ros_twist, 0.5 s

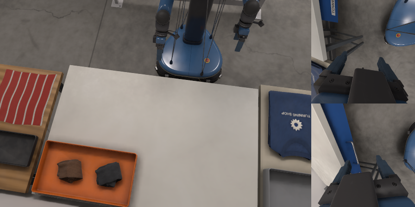R 417 -225 848, 50 0 -87, -87 1 -50, 77. L 314 210 896, 30 0 -95, -95 0 -30, 94. Base. Camera 1115 -135 2039, -31 -6 -95, -14 99 -1

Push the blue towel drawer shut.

right_twist: {linear: {x: -0.180, y: 0.021, z: 0.086}, angular: {x: -0.01, y: 0.35, z: 0.00}}
right_gripper: {position: 0.094}
left_twist: {linear: {x: 0.000, y: 0.000, z: 0.000}, angular: {x: 0.00, y: 0.00, z: 0.00}}
left_gripper: {position: 0.094}
cmd_vel: {linear: {x: 0.000, y: 0.000}, angular: {z: 0.000}}
